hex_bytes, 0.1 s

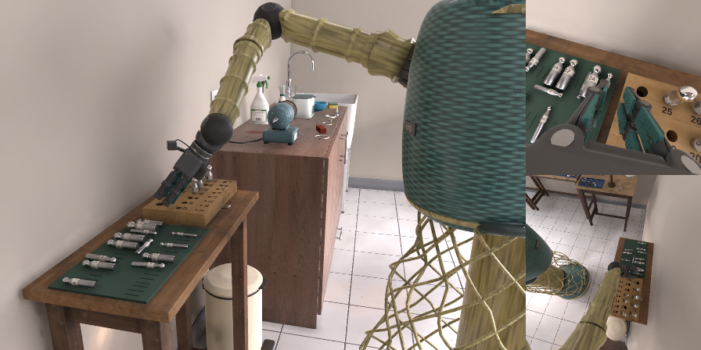R -265 421 1114, -62 78 -5, 15 18 97, 27. Camera 510, 0 31 95, 100 0 0

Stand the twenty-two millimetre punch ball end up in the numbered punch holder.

84176C84E80D720825C21
